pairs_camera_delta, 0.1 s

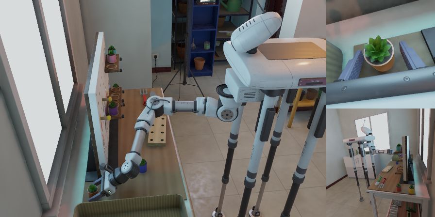R -326 389 1370, -81 53 24, -12 -55 83, 72. Base. Camera 1116, 0 -83 -55

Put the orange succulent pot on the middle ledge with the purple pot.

position x=+1 y=+0 z=+0 rotation rx=-0.1 ry=-0.1 rz=+0.0 grip=-30
